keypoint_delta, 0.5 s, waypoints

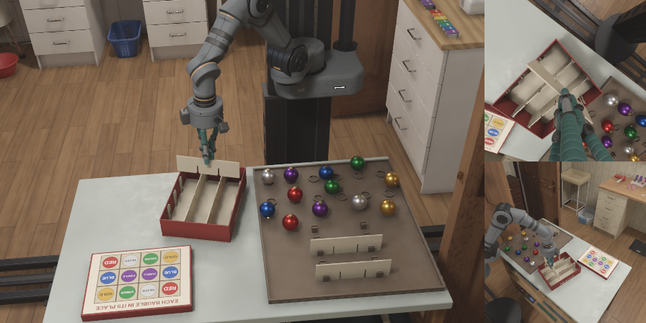R -148 1021 1351, -4 100 1, 18 0 98, 8. Base. Camera 1164, -3 61 79, 100 4 0

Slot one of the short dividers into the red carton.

R505516500497499504495499495
